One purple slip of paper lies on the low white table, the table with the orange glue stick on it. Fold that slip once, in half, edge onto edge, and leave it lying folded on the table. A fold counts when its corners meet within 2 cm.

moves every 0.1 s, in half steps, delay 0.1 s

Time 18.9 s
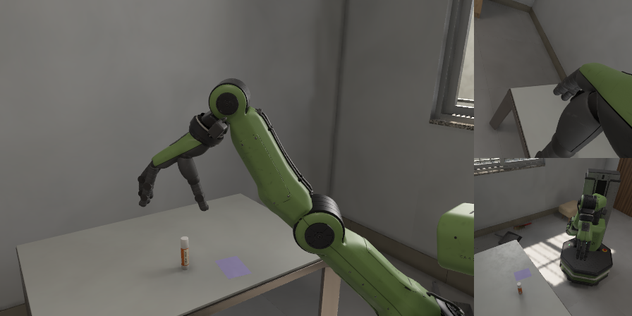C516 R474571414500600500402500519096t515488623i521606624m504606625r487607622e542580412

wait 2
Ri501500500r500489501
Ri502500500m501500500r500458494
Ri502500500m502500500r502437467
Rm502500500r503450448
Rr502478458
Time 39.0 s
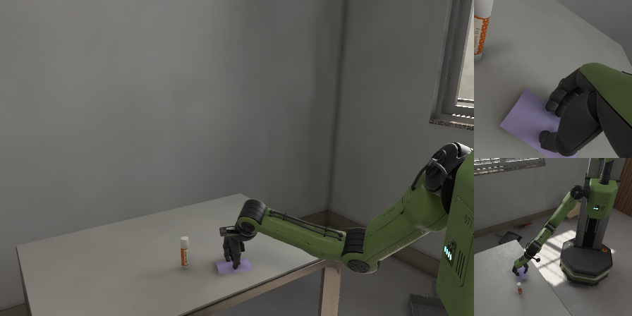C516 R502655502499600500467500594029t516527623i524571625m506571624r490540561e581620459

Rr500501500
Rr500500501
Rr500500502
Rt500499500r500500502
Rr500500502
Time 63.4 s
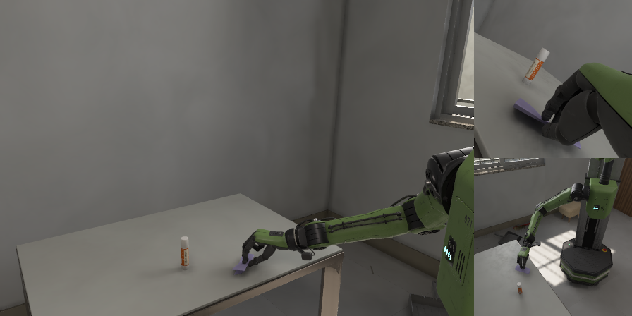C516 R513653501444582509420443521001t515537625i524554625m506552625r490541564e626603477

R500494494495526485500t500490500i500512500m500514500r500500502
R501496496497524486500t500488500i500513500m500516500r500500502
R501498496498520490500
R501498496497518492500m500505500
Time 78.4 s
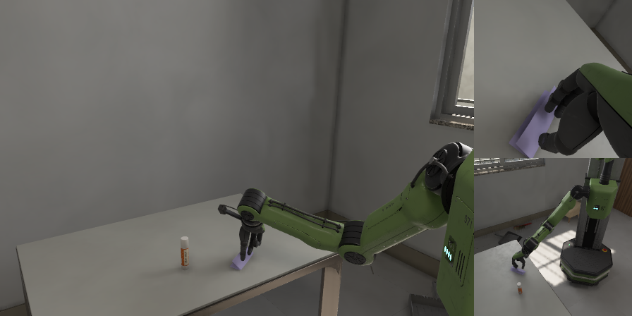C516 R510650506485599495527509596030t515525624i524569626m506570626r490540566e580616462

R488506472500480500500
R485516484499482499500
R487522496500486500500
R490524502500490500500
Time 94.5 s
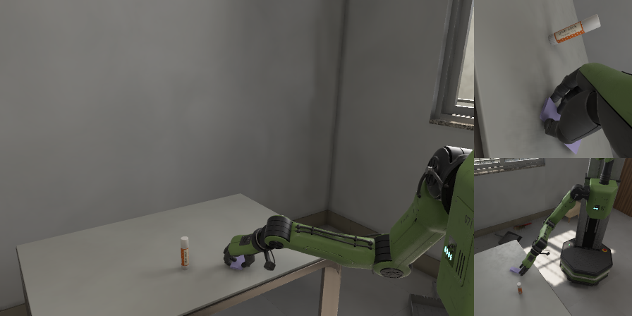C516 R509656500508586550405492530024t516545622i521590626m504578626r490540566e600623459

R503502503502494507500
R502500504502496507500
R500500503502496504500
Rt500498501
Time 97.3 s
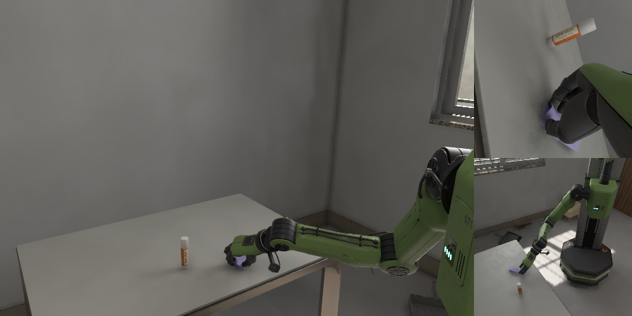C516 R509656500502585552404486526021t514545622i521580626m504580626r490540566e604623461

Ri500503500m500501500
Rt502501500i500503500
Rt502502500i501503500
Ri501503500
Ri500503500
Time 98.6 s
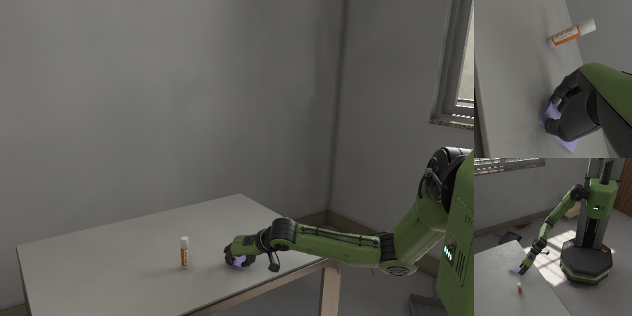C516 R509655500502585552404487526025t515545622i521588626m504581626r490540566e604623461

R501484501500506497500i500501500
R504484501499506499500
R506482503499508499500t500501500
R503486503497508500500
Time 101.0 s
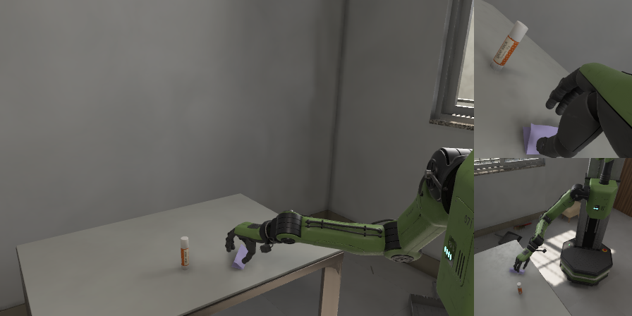C516 R505649504473592528430461561042t515518625i524575626m506576625r490540566e609617467

R499500501499498507500
hold
R500500500499500501500
hold
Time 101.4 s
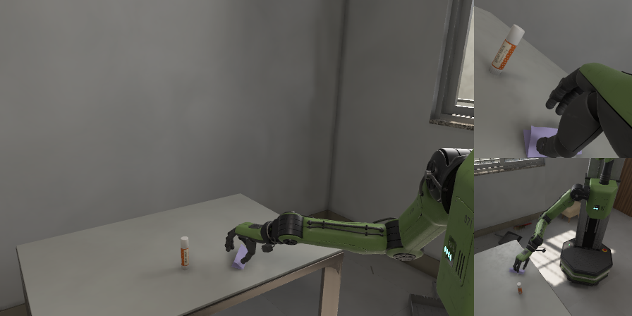C516 R504649504469591526431459560042t515518625i524575626m506576625r490540566e610616468

hold
R497508500500498500500
R494514500
R494516500500498500500
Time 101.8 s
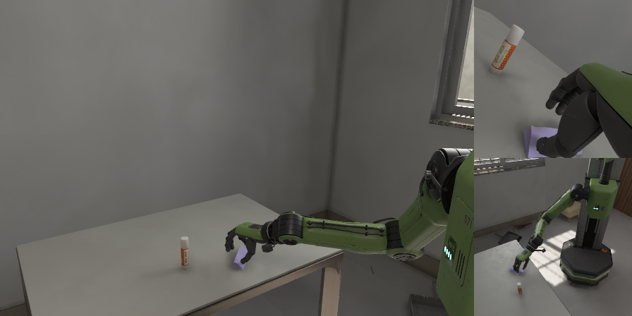C516 R504649504469591526431459560042t515518625i524575626m506576625r490540566e610617468

R494514500500498500500
R497512500500498500500
R500510500500498500500
hold
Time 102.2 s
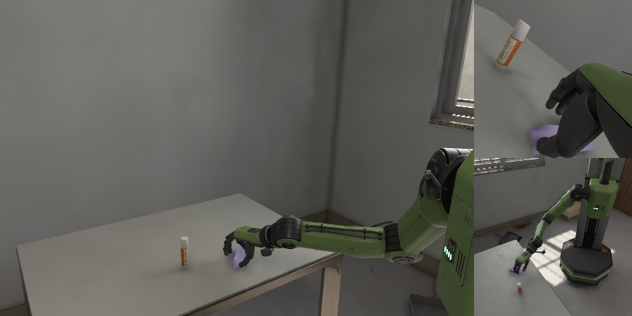C516 R503652504468591525430459559041t515519624i524575626m506576625r490540566e609618466

R500508503
Rt500497501
Rt500496501
R499504504t501495501
R500494506500502500500t501494501
R503484508500504500500t501493501
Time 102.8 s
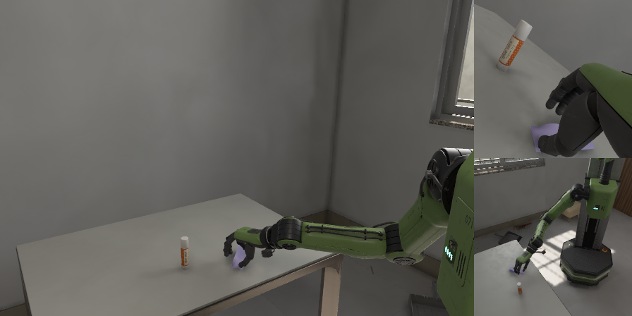C516 R503653503468591525430459558039t514522624i524575626m506576625r490540566e609618466

R505482515500506500500t501494500
R508488521500506500500t500500499
R503502517
R497514509500498500500t500503500
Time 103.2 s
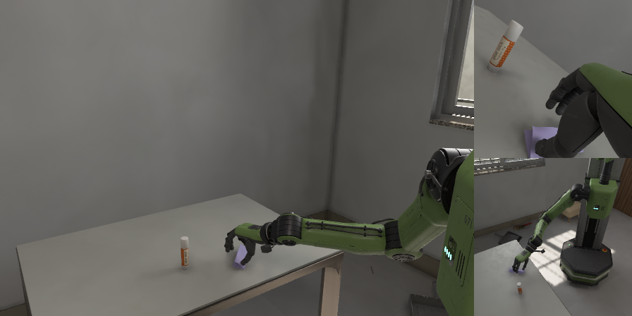C516 R504650506469591526432459561045t515516625i524575626m506576625r490540566e610616468

R496516502
R497514500500498500500
R500510500500498500500
R500506503
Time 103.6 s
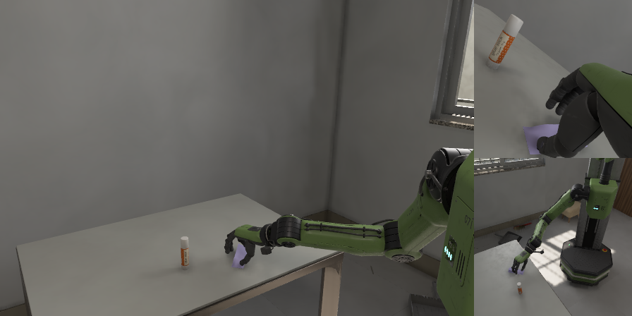C516 R504652507468591526431459560040t515520624i524575626m506576625r490540566e609617467

R502494504500502500500t500496501
R504484507500506500500t501495501
R505482515500506500500t500495500
R506488520500506500500t500499500
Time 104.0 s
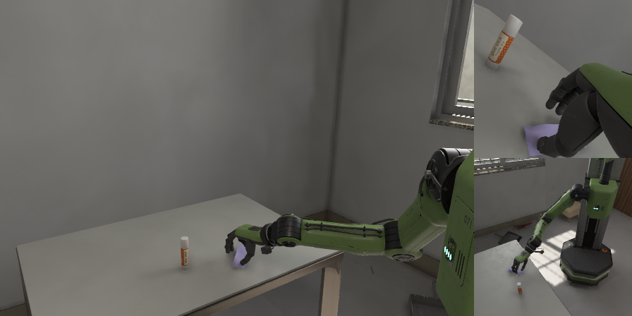C516 R504651507469591526432459561042t515519625i524575626m506576625r490540566e610616468

R503502517
R497512509500498500500t500501500
R496516502
R497514500500496500500
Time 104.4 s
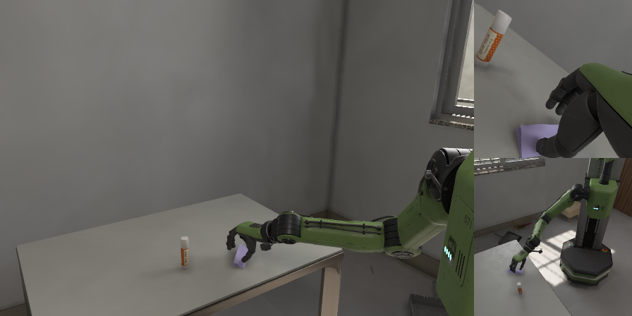C516 R505652510469591527433459562043t515517625i524575626m506576625r490540566e609616469

R500510500
R501508501
R503496503499502499500
R504484507499506499500
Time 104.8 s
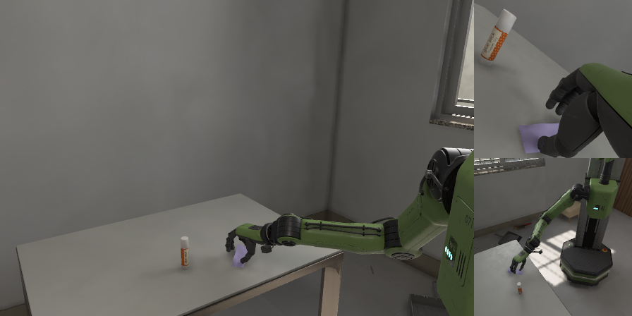C516 R505653510469591527432459561040t514521624i524575626m506576625r490540566e609616468

R505482515500508500500t501496500
R505488521500506500500t500499500
R503504517
R499514507500498500500t500501500
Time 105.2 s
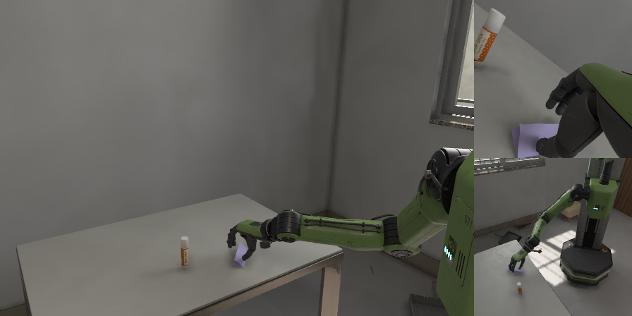C516 R506650512470591528435459564043t515517624i524575626m506576625r490540566e609615470

R497516500500496500500
R497514500
R500510500500498500500
R501506501
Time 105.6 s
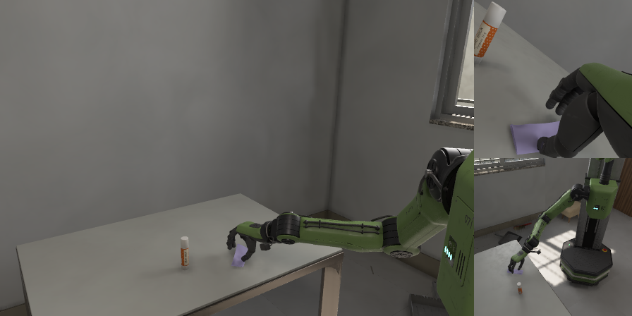C516 R505652513470591527434459563040t515520624i524575626m506576625r490540566e609615469

R502494504500502500500t501496501
R504484507500506500500t501495501
R506482514500508500500t500495501
R508488521501506499500t500499500
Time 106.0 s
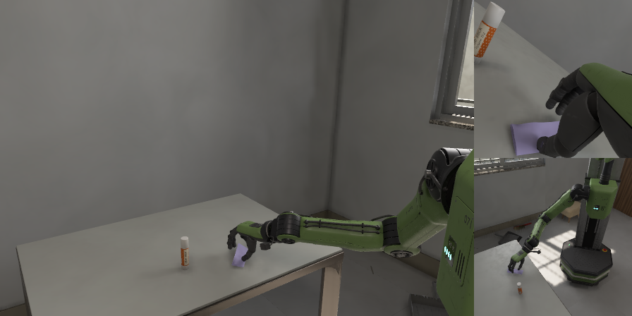C516 R506651514470591528435459565043t515518625i524575626m506576625r490540566e609614470

R503502517
R497514509500498500500
R496516502t500501500
R497514500500496500500
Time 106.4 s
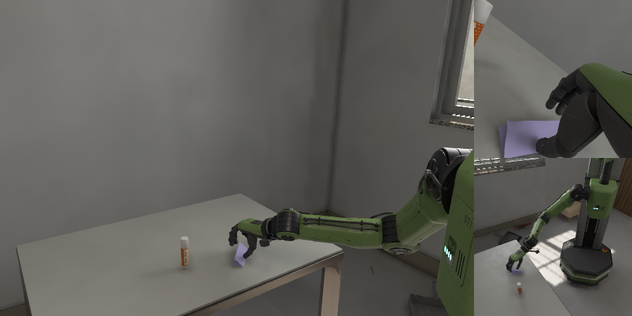C516 R506652516471591528436459565043t515518625i524575626m506576625r490540566e609614470

R500510500
R501508501t500498500
R502496504500502500500
R503484506500506500500t501495501
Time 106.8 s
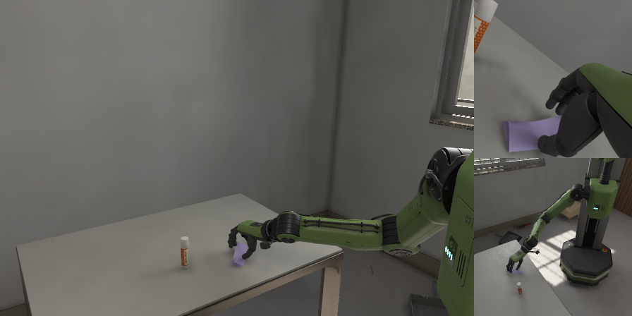C516 R506653516470591528435459564039t515522624i524575626m506576625r490540566e609615470

R506476505500506500500
R509476505500506500500t500499500
R506486505500504500500
hold
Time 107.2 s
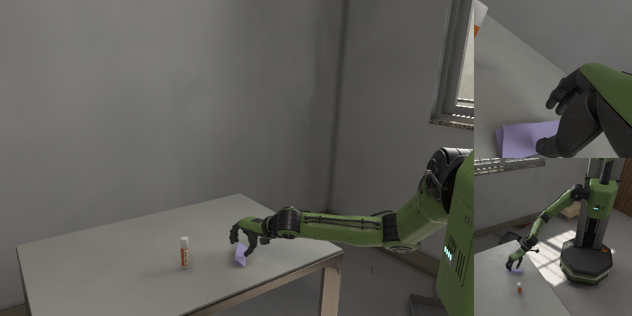C516 R507649517472591529438459567043t515517625i524575626m506576625r490540566e610613472

R500500500
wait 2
R499502507
R493506513500502500500
R490514510500500500500
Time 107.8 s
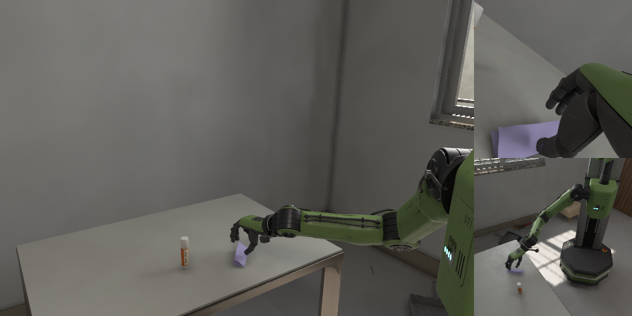C516 R508649518472591529438459567043t515518625i524575626m506576625r490540566e609612472

R492520503500496500500
R494520500
R497516500500496500500
hold
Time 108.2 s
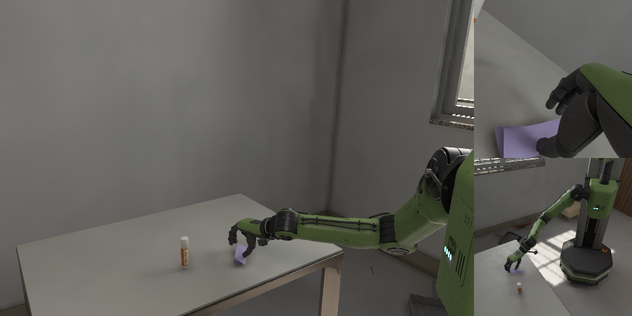C516 R506652519471591529437459567042t515519624i524575626m506576625r490540566e607614470

hold
R504492504500504500500
R507480507500506500500t501496501
R506476517500508500500
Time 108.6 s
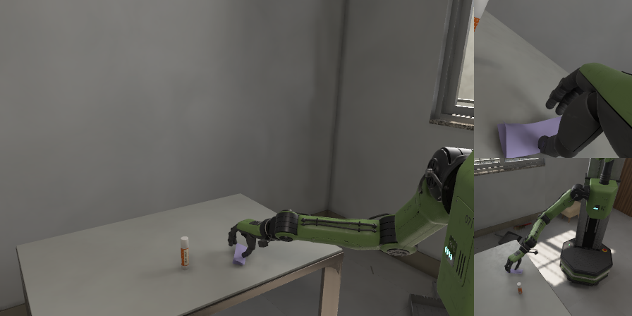C516 R506652518471591529437460567040t515520624i524575626m506576625r490540566e607614470

R506488522500508500500t500499500
R501506517500502500500t500501500
R495518506500496500500
R494518500
